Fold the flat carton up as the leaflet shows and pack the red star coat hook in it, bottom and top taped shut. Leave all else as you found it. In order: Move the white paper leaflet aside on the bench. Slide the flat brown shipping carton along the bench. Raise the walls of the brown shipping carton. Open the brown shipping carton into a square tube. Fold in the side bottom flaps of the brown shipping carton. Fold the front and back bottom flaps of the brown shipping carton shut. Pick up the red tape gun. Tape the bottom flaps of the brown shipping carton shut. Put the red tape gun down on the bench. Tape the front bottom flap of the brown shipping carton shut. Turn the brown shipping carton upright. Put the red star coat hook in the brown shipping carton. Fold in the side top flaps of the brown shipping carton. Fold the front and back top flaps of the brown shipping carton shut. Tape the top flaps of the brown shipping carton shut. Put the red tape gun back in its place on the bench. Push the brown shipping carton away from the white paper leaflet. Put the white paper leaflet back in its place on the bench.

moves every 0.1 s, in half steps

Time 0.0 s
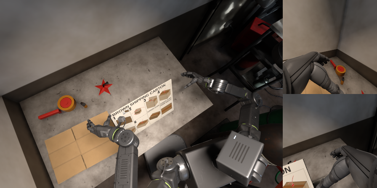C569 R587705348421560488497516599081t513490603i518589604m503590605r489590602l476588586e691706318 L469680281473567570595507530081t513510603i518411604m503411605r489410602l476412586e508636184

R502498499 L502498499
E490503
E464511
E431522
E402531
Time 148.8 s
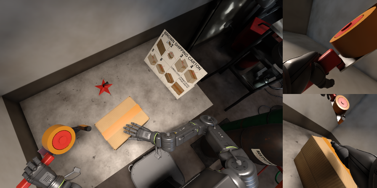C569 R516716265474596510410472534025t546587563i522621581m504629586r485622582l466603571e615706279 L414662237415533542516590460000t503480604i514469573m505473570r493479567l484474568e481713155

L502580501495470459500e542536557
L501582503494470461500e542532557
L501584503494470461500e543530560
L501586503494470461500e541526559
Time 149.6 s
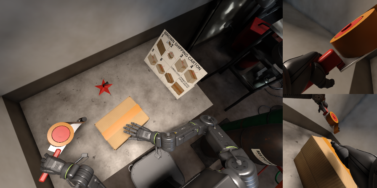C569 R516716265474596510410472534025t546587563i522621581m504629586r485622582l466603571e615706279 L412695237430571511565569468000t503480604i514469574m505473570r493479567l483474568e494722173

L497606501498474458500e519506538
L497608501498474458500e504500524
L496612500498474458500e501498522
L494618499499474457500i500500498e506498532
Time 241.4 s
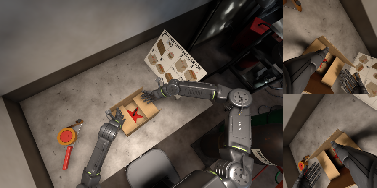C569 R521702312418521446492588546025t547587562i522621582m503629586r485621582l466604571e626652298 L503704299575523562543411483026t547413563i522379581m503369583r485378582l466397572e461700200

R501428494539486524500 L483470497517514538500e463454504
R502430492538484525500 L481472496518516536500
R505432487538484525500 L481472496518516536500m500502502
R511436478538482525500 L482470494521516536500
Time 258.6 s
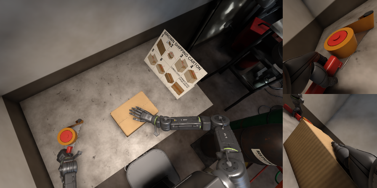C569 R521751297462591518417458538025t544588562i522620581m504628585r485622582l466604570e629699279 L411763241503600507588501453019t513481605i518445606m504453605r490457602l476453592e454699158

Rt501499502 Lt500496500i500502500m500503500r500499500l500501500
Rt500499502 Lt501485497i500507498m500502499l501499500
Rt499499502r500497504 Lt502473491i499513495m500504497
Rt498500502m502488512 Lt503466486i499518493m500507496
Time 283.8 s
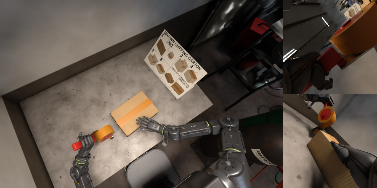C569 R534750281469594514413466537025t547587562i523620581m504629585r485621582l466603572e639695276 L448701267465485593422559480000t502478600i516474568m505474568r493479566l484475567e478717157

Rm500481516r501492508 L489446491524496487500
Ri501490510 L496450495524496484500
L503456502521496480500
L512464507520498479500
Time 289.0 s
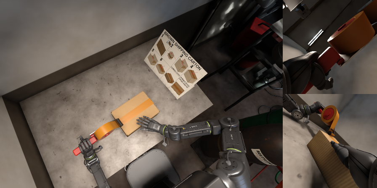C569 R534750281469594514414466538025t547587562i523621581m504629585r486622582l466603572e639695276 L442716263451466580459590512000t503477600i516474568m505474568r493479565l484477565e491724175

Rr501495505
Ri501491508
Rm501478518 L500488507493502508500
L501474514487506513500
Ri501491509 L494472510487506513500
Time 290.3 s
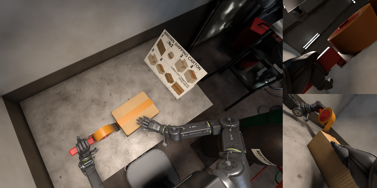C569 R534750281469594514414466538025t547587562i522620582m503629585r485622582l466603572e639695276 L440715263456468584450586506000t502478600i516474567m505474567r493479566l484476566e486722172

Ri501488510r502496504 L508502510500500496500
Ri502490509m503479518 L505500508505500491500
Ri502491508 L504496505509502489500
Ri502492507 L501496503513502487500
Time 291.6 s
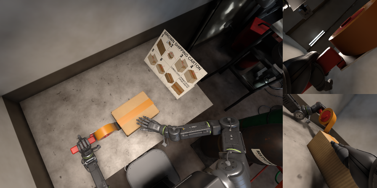C569 R534750281469594514414466538025t547587562i522620581m503629585r485621582l466603572e639695276 L441715265455464582458589516000t500480600i516475567m505474567r493478566l484475567e488723177

Ri502492508
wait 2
Ri501491509 L506498506
Ri502492509 L508498507
Rr501496504 L508496507
Ri502492508 L508494507
Ri502493507 L506490506
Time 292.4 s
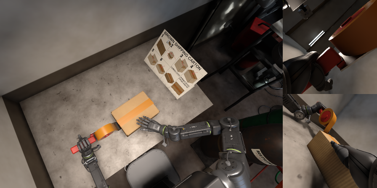C569 R534750281469594514414466538025t547587562i522620582m503629585r485621582l466603572e639695276 L441714265455464582457589516000t501479600i516475567m505474567r493478566l484475567e488723177

L506488506
Rm504479517 L504484505
L502484504
L502484504
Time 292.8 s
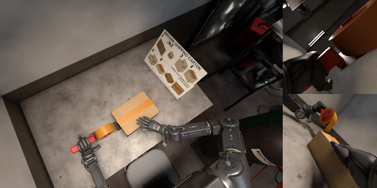C569 R534750281469594514414466538025t547587562i522621582m503629585r485621582l466603572e639695276 L441713265455464582457589516000t500480600i516475567m505474567r493478566l484474567e488723176

Ri502493507 L502486504
Rr502497504 L504488505
hold
hold
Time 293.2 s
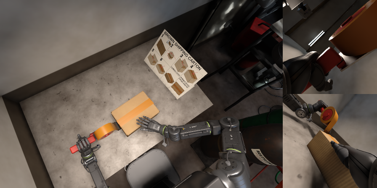C569 R534750281469594514414466538025t547587562i522621581m504629585r485622582l466603572e639695276 L441711265455464582457589516000t500480600i516475567m505474567r493478566l484474567e488723175

Ri502493507m504478518r501497503 L503496502
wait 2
Rr501496504
Ri502492507
L504496505
L506492506
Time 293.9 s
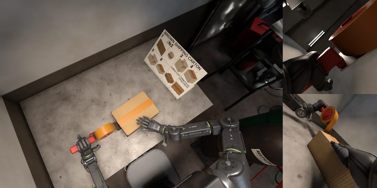C569 R534750281469594514414466538025t547587562i523621581m504629585r485622581l466603572e639695276 L441710265455464582457589516000t500480600i516475567m505474567r493478566l484474567e488723175

Ri501491508m504477518 L506488506
Ri502493507 L506484506
L504484505
Rr501496505 L504486505
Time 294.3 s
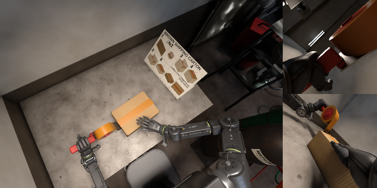C569 R534750281469594514414466538025t547587562i523620581m504629585r485622582l466603572e639695276 L442708265455464582457589516000t500480600i516475567m505474567r493478566l484474567e488723174

L504490505
Rm504477518
Ri501493508r501496504 L497500501503496490500
L489504496501492491500
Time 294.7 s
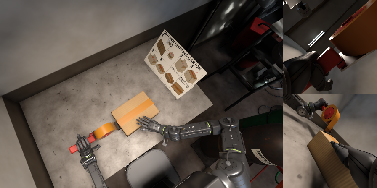C569 R534750281469594514414466538025t547587562i523620581m504629585r485622582l466603572e639695276 L441707265455464582457589516000t500480600i516475567m505474567r493478566l484474567e488723174

Ri501492508 L490478497496492500500
Rm503476519 L499440502488494512500
L507412504484498519500
L512408507484500519500t501497500
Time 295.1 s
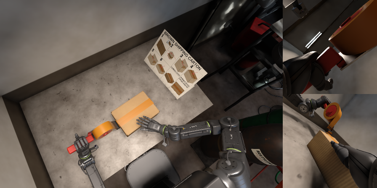C569 R534750281469594514414466538025t547587562i523620581m504629585r486622582l466603572e639695276 L441700266455466582451587509000t501479600i516475567m505474567r493478566l484475567e487723170

Rr500496504 L514412508485500517500
L514414511487500518500
L516412512487500518500
Rr500496505 L519410511487500518500
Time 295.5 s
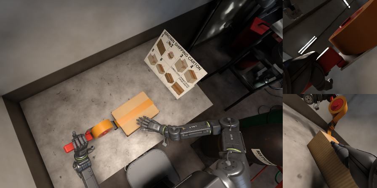C569 R534750281469594514414466538025t547587562i523620581m504629585r485622582l466603572e639695276 L443686267458468585441581501000t501479600i516475567m505474567r493478566l484475567e482720165

L521406512486500515500
L521406512486500515500
L515428509491500511500
Rr500497504
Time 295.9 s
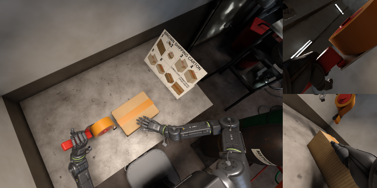C569 R534750281469594514414466538025t547587562i523620581m504629585r485622582l466603572e639695276 L447671269461471587434575495000t501479600i516475567m505474567r493478566l484475567e474716163

Rr501496504
Ri501493508r501495505 L499496502
Rr501494506
Rr500496504
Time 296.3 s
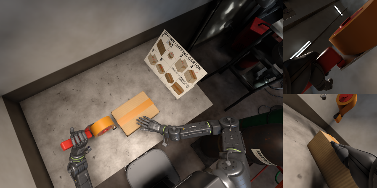C569 R534750281469594514414466538025t547587562i523621581m504629585r485622582l466603572e639695276 L447669270462471588433574495000t501479600i516475567m505474567r493478566l484475567e473716163

Ri501493507
Ri501492508m503475519 L497500501499500497500
hold
Ri501493507 L496500500
hold
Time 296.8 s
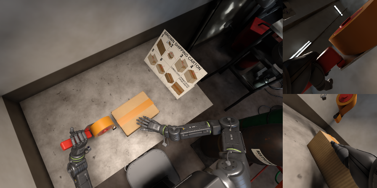C569 R534750281469594514414466538025t547587562i522621581m504629585r485622582l466603572e639695276 L447669270462471588433574495000t501479600i516475567m505474567r493478566l484475567e473716163

Rr501496504 L497500501
hold
hold
R502512497
R502500497
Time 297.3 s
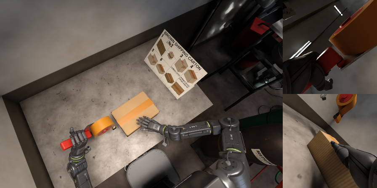C569 R534749281469594514414466538024t547587562i522620582m504628586r485621582l466603572e639695276 L447670270462471588433574495000t501479600i516475567m505474567r493478566l484475567e473716163

R501488498
R502476497r501497504
R503448495i500495504r500500501
R503424495i500501499m503483512r499503497e499458532
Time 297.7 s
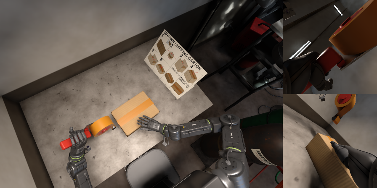C569 R534744281473595512412470538013t547587562i523613589m506613600r486619586l466603572e639692278 L446670270461471588433574495000t501479600i516475567m505474567r493478566l484475567e473716163

R503432495i499505495m502489507r499503496e500462528
R502458497i499507493m499510494
Rm497519486
R501496498m497517486r500501499
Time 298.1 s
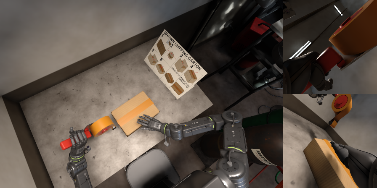C569 R534737281475596511412472538019t547587562i522620582m506617597r485621582l466603572e639687282 L447670270462471588433574495000t501479600i516475567m505474567r493478566l484475567e473716163

Ri500501499m498512489
Rm499506494
hold
hold
R502500501
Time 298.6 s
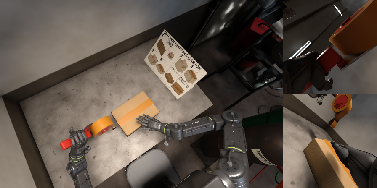C569 R534737281475596511412472538025t547587562i522621581m504629586r485622582l466603572e639687282 L447670270462471588433574495000t501479600i516475567m505474567r493478566l484475567e473716163

hold
hold
hold
B501500499
B508503491
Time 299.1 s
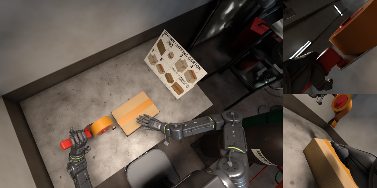C569 R534737281475596511412472538025t547587562i522621581m504629586r485622582l466603572e639687282 L447670270462471588433574495000t501479600i516475567m505474567r493478566l484475567e473716163

B520507476
B535512459
B546514446
B552516440
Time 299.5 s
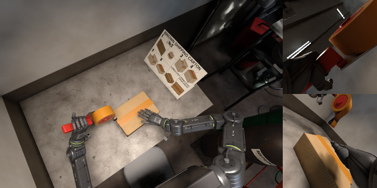C569 R535736292476596514416472547025t547587562i522621581m504629586r485622582l466603572e639687282 L447669290471471591432574502000t501479600i516475567m505474567r493478566l484475567e461716182

B551516440
B546515446
B536511457
B522507473
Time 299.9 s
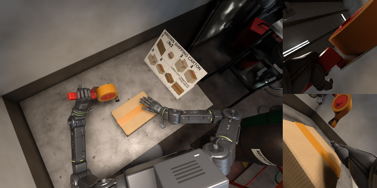C569 R537737310479596517424473559025t547587562i522621581m504629586r485622582l466603572e639687284 L449670323485472595434574512000t501479600i516475567m505474567r493478566l484475567e448716211

hold
hold
hold
hold
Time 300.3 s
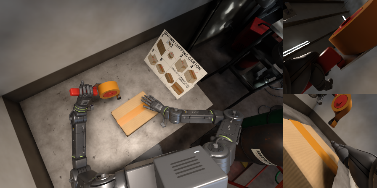C569 R539736311479596518426472561025t547587562i522621581m504629586r485622582l466603572e640687283 L451669324487471595434574514000t501479600i516475567m505474567r493478566l484475567e447716214

hold
hold
hold
hold
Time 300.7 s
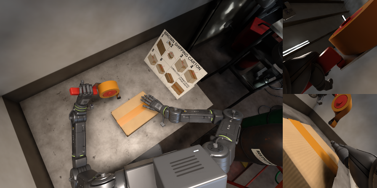C569 R538737312479596518426472561025t547587562i522621581m504629586r485622582l466603572e639687284 L451670326487471595434574513000t501479600i516475567m505474567r493478566l484475567e447716215

hold
hold
hold
L475492491491492487500
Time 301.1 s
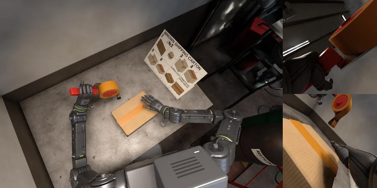C569 R538737312479596518426472561025t547587562i522621581m504629586r485622582l466603572e639687284 L451670325487471595434574513000t501479600i516475567m505474567r493478566l484475567e447716215

L449488482483484479500
L428484477475476470500
L420484474473474470500
L417482476473472470500
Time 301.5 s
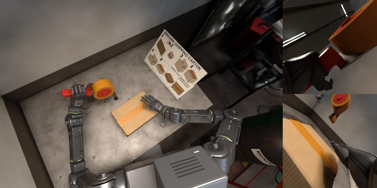C569 R538737312479596518426472561025t547587562i522621581m504629586r485622582l466603572e639687284 L442669323476483596441581500000t501479600i516475567m505474567r493478566l484475567e446715210

L417482476473472470500
L415484477471472469500
L415488475471472469500
L415496475471472469500
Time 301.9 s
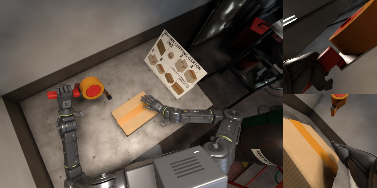C569 R538737312479596518426472561025t547587562i522621581m504629586r485622582l466603572e639687284 L426667319459506591458588476000t501479600i516475567m505474567r493478566l484475567e443713205

L415506475471472469500
L417522478468472471500
L421538479468472471500
L428556483468474473500
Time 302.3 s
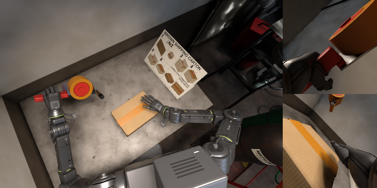C569 R538737312479596518426472561025t547587562i522621581m504629586r485622582l466603572e639687284 L411671315448528581477587456000t501479600i516475567m505474567r493478566l484475567e439710203

L436568485468474471500
L443580487467474470500
L450588487467476470500
L451596489464478472500
